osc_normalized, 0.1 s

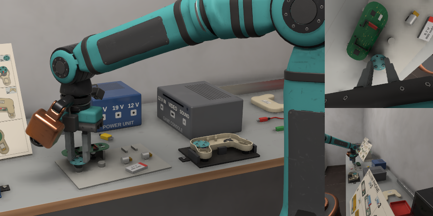R 523 318 44, 0 0 -100, -62 -78 0, 27. Camera -591 572 542, 87 -37 -32, -39 -92 1

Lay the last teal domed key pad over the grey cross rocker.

[-0.001, 0.003, 0.009, 0.000, 0.000, 0.000, 0.52]
